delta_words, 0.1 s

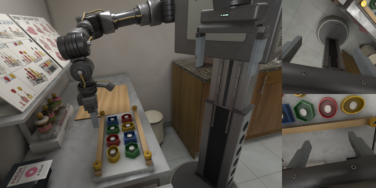R -213 343 508, 0 100 0, 28 0 -96, 80. L 184 111 350, 0 100 0, -61 0 79, 110. Base. Camera 506, -4 44 90, 100 8 0

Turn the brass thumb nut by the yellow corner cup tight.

done
